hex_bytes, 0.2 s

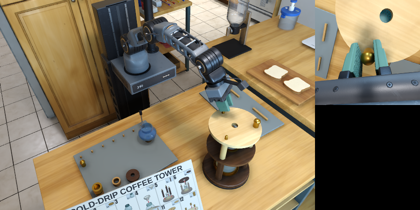R 208 652 664, 36 91 -22, -52 0 -85, 22. Base. Camera 1837, -5 69 72, 100 7 0

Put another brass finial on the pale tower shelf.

7D37F5875800800800FFC800800800
